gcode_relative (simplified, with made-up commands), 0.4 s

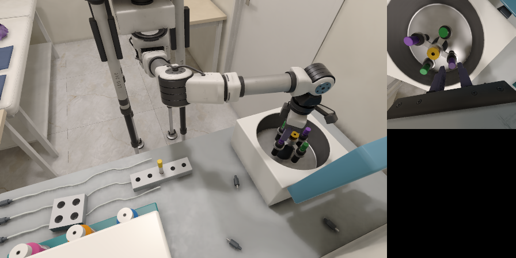R 705 334 210, 0 -1 -100, 72 -70 0, 29. Base. Camera 1017 -130 775, -59 24 -77, 35 94 3

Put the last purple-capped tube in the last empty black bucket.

G91 G1 X-53.0 Y-0.5 Z45.3 A0.0 B0.0 C0.0 S66.2
